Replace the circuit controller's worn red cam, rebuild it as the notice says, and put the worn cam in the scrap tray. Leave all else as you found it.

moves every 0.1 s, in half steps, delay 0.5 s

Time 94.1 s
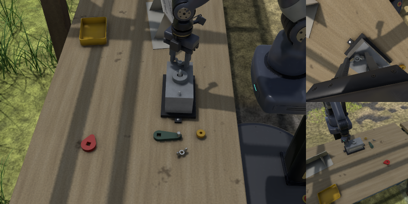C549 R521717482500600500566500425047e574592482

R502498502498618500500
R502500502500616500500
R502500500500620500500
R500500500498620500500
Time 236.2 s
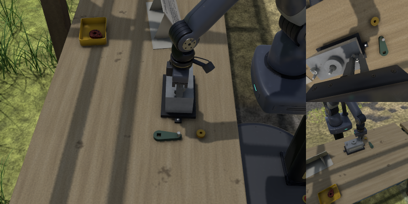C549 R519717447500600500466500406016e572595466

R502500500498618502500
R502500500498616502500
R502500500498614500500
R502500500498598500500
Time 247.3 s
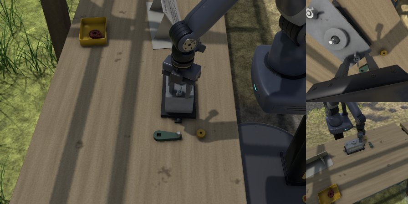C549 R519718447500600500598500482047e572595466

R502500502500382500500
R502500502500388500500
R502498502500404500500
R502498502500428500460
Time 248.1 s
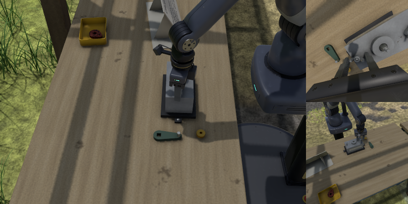C549 R519718447500600500511500599047e572595466

hold
R502500500500504500500
R502500500500528500500
R502500500500558500500
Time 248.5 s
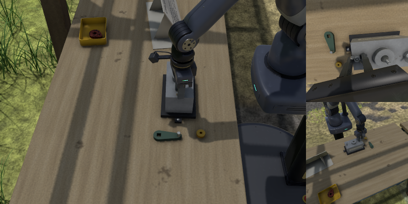C549 R519718447500600500485500599020e572595466

R502500500498588500500
R502500502498610502500
R502500502498618502500
R502500502498618500500
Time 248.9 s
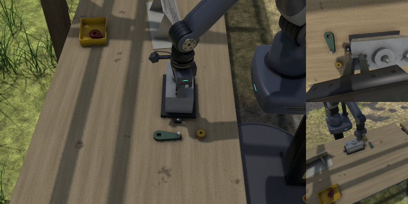C549 R519718447500600500494500600016e572595466

R502500502498618500500
R502500502498618500500
R502500502498618500500
R502500502498618500500
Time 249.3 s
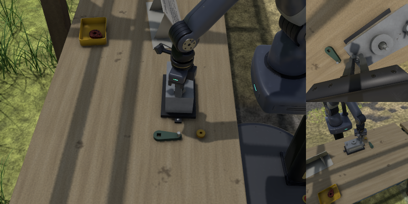C549 R519718447500600500556500583016e572595466

R502500502498620500500
R502500502500618500500
R502500502500620500500
R502500502498616500500
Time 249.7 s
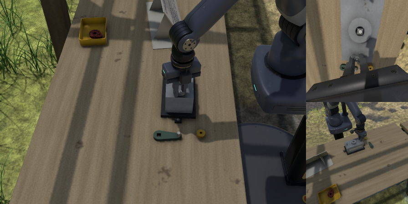C549 R519718447500600500600500498016e572595466

R502500502498616500500
R502500502498618500500
R502500500498618500500
R502500500498620500500
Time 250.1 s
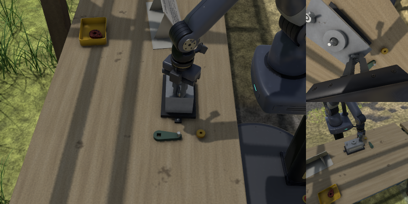C549 R519718447500600500569500428016e572595466

R502500500498620500500
R502500500498620500500
R502500500498616502500
R502500500498616502500
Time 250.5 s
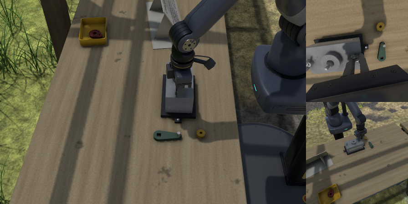C549 R519718447500600500488500401016e572595466

R502500500498618502500
R502500500498616500500
R502500500498616500500
R502500500498616502500
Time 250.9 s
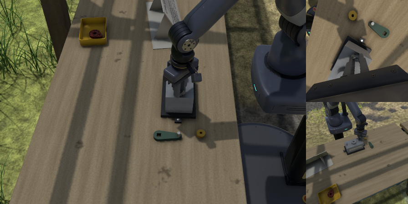C549 R519718447500600501414501448016e572595466

R502500500498598502500
R502500500498574500500
R502500500500542500500
hold
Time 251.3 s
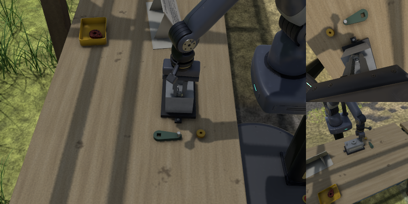C549 R519718447500600500410500544016e571595466

hold
hold
R502500500500476500531
R502500500500448500500
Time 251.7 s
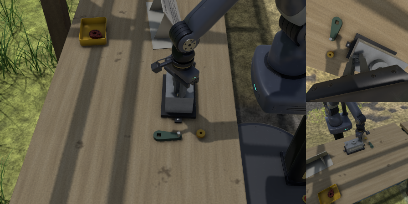C549 R519718447500600500448500585016e572595466

R500500500500420500500
R500498502500400500500
R500498502500392500500
R500498502500388500500
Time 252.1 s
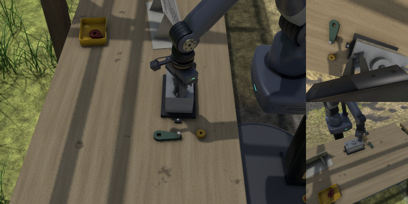C549 R520718447500600500443500582018e572595466

R500498502502390500500
R502498502502388500500
R502500502500390500500
R502500502500390500500
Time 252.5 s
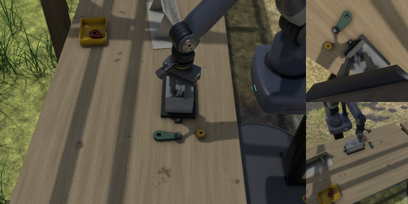C549 R520718447500600500403500525047e572595466

R500498502500390500500
R500498500502390500500
R500498502502388500500
R502500502500386500500
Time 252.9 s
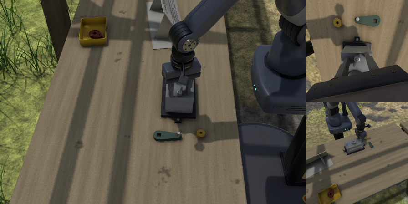C549 R520718447500600500411500454047e572595466

R502500502500390500500
R502498502502394500500
R502498500502414500500
R500498500500438500460
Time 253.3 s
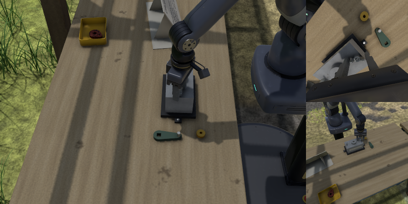C549 R519718447500600500475500403047e572595466

R500500502500466500460
R500500502500490500460
R502500502500498500463
hold
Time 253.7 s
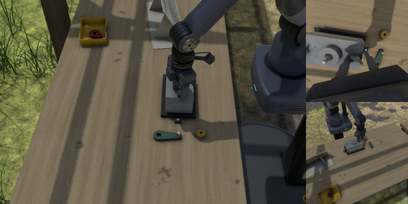C549 R520718447500600500553500415047e572595466

hold
hold
hold
R502498502500506500500
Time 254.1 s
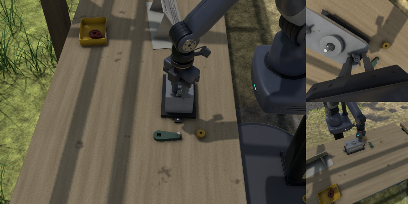C549 R519718447500600500570500429023e571595466

R502498502500526500500
R502498502498550500500
R502498500498560500500
R502498500500560500500
R502498500500552500500
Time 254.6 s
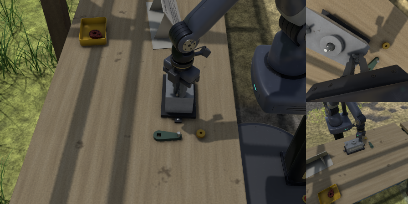C549 R519718447500600500570500428016e571595466

R502498500500544500500
R502498500500540500500
R502498500498540500500
R502498500498540500500
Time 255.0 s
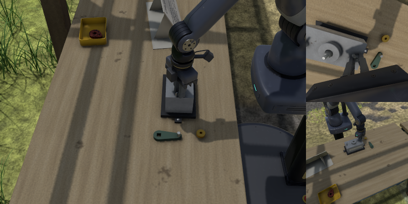C549 R519718447500600500539500408016e571595466

R502498502500540500500
R502498500500540500500
R502498500500540500500
R502498500498540500500
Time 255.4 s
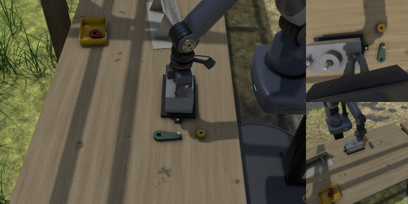C549 R519718447500600500503500400016e571595466

R502498500498540500500
R502498500500542500500
R502498502500540500500
R500498502500530502500
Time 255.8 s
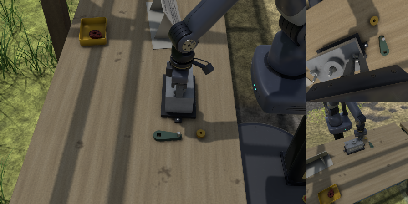C549 R519718447500600500476500403016e571595466

R500498502500520502500
R500498502498516500500
R502498502498516500500
R502498500500516500500
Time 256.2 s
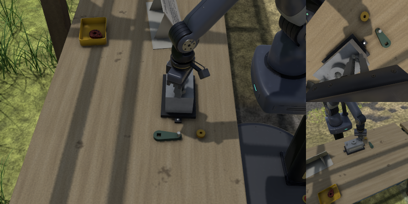C549 R520718447500600500448501414016e571595466

R502498502500500500500
hold
hold
hold
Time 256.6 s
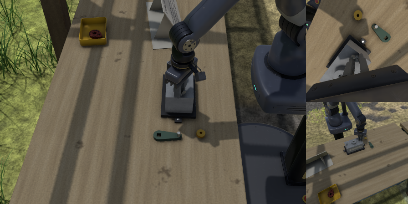C549 R519718447500600500437500422016e572595466

hold
R500498502500498500520
hold
hold
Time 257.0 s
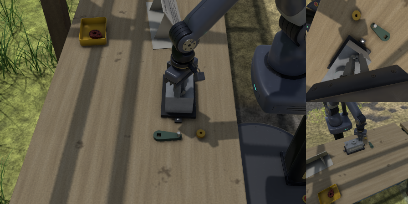C549 R519718447500600500436500423016e572595466

R502500502
hold
R502488502
R502470502
R500460498500498500500
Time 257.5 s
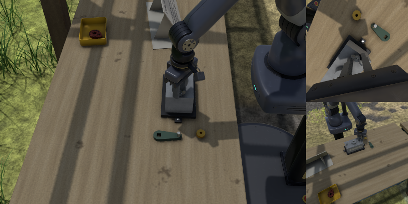C549 R519718447500600500436500423036e571595466

R495456492500494500516
R483476472500480500500
R466502447500464500500
R454528430500454500500
